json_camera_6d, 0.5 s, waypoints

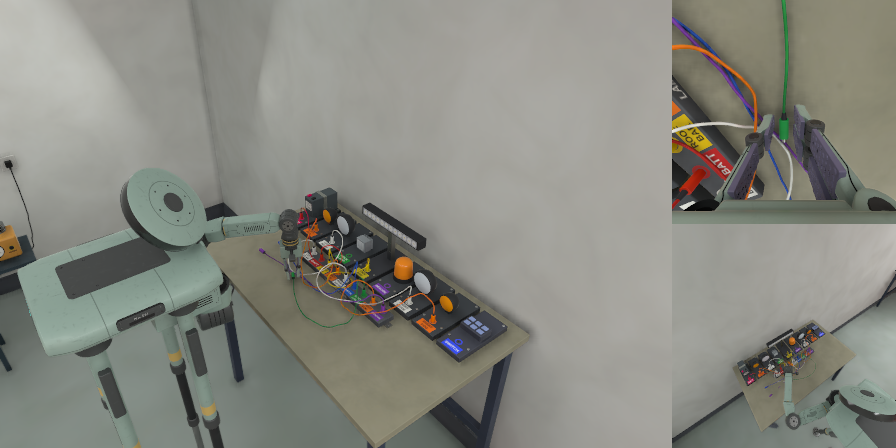R -171 195 2028, 2 84 54, -99 9 -10, 24. Base. Camera 1301, -1 -84 -55
{"arm": {"position": [-0.171, 0.195, 2.028], "rotation": [0.133, 0.538, -0.833, -0.991, 0.087, -0.102], "gripper": 0.024}, "base": [0.000, 0.000, 0.000]}

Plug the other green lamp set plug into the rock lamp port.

{"arm": {"position": [-0.171, 0.206, 2.036], "rotation": [0.134, 0.539, -0.832, -0.991, 0.088, -0.103], "gripper": 0.024}, "base": [0.000, 0.000, 0.000]}
